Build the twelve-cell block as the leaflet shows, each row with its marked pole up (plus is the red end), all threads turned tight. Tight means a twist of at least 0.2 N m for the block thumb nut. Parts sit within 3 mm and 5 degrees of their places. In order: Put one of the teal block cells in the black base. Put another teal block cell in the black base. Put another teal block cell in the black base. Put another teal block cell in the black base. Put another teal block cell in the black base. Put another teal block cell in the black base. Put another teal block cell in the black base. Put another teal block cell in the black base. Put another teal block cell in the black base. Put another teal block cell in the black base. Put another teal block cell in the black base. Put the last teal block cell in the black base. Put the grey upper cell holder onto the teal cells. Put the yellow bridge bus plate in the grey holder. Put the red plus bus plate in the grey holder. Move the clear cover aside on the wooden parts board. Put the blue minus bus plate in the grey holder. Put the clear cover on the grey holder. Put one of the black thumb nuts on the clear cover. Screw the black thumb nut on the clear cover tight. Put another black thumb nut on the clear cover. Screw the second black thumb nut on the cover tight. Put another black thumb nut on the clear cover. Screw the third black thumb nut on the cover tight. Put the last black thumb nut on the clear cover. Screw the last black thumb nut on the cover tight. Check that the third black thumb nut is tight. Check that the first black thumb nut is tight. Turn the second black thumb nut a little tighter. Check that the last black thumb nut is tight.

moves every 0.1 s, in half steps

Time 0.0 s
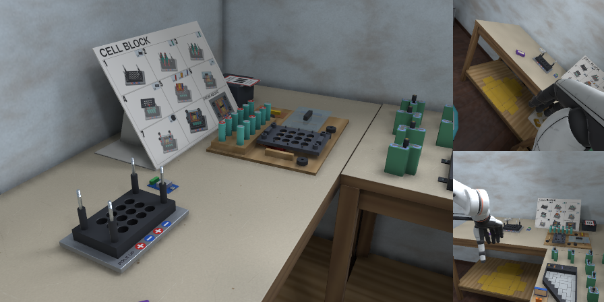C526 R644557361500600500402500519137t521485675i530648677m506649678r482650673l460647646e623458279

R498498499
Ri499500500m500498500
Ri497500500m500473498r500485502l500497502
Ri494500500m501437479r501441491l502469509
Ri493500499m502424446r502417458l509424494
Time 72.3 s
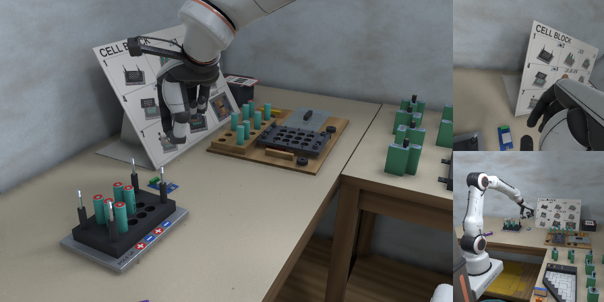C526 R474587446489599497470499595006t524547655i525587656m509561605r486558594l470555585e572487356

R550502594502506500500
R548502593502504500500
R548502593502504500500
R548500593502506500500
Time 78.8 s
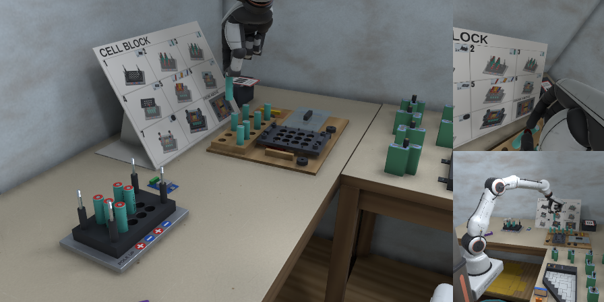C526 R501571497488599499486499599002t525550655i525583657m509564589r486560580l469559572e571495377

R457500401
R457502399
R457502399498500500500
R457500401
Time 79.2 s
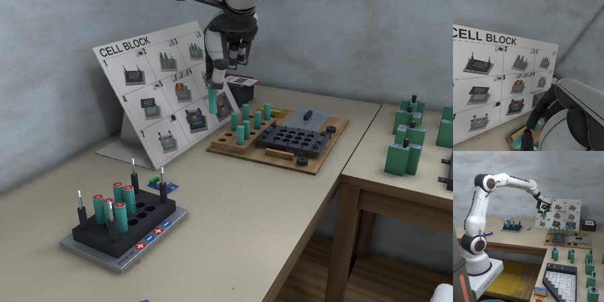C526 R491572475488599500487499599002t525550655i525583657m509564589r486560580l469559572e573489364

R457500401
R459500399498502500500
R457502397
R457502401
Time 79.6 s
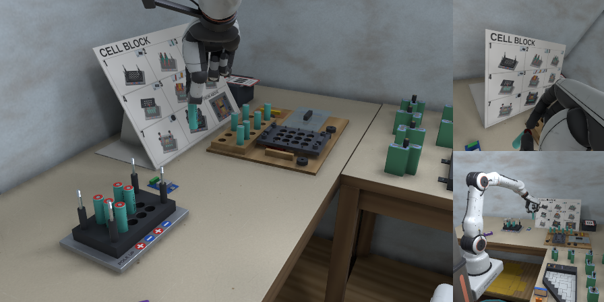C526 R483572456488599500489498599002t525550655i525583657m509564589r486560580l469559572e575486355

R457502401496500500500
R459500401
R457502401
R457504401
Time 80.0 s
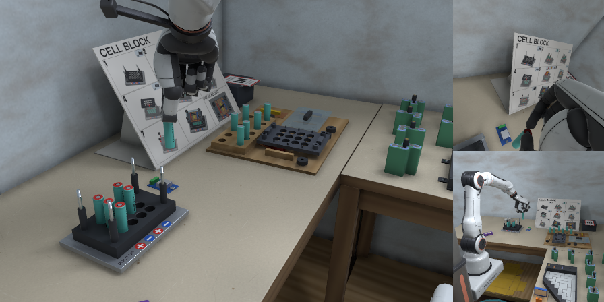C526 R472572431488599500489499599002t525550655i525583657m509564589r486560580l469559572e576485349

R458516405498502500500
R462532409
R471558430
R479576452
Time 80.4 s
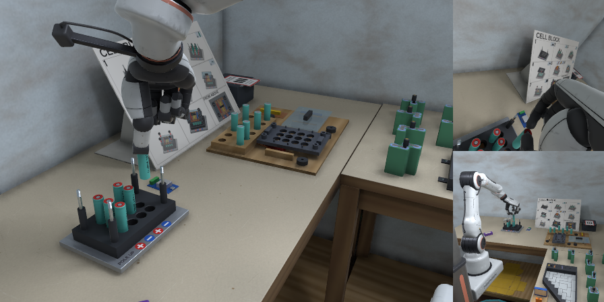C526 R464580412488599500490499600002t525550655i525583657m509564589r486560580l469559572e573486346

R490572475
R499554492
R502528500
hold
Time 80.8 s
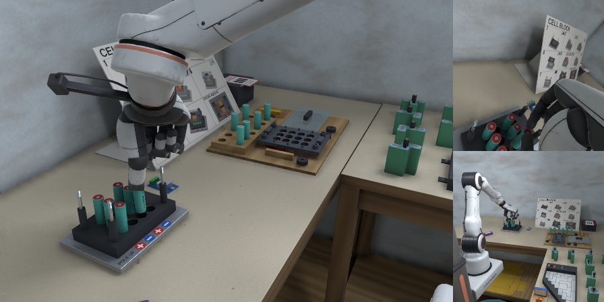C526 R462592409488599499490499599002t525550655i525583657m509564589r486560580l469559572e568487347

hold
hold
hold
R504498500
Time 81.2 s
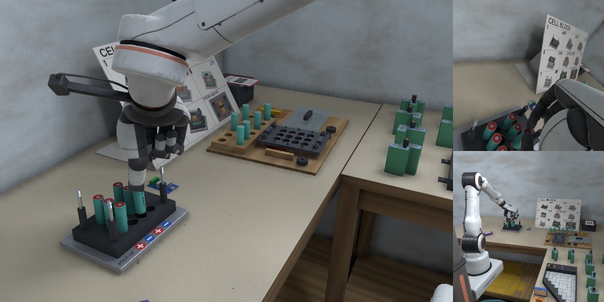C526 R462592409488599499490500599002t525550655i525583657m509564589r486560580l469559572e568487347

R504500502
hold
hold
hold
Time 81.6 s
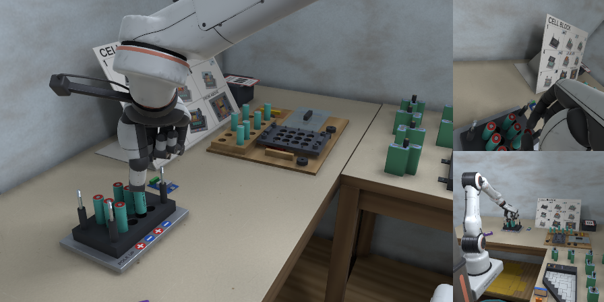C526 R462592410488599499490500599002t525550655i525583657m509564589r486560580l469559572e568487347

hold
R504502498502500502500
R504508498502500504500
R502510498502500504500
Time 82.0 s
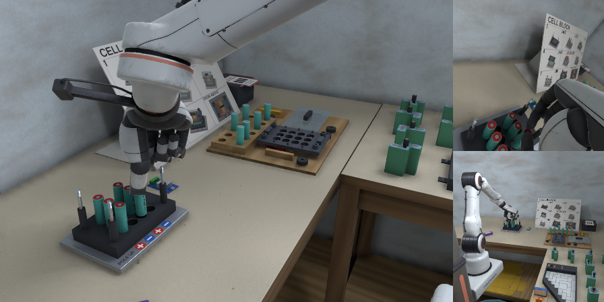C526 R463594409486599500490499599002t525550655i525583657m509564589r486560580l469559572e569487347

R502508500
R502508500
R502510500
R502510500
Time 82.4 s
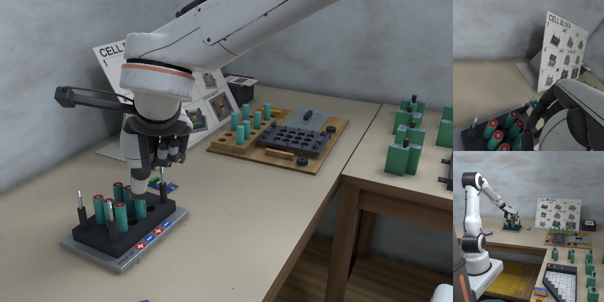C526 R463596409486599500490498599002t525550655i525583657m509564589r486560580l469559572e568487347

R502510500
R502508500
R502506500
hold
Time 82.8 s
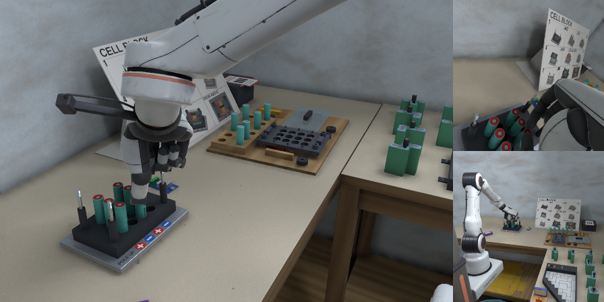C526 R462598410486599500490498599002t525550655i525583657m509564589r486560580l469559572e567487348

hold
Rt500507497r499501499
Rt500503498i501496498r500501500
Rt500499500i500501500r500499500
Rr500499500
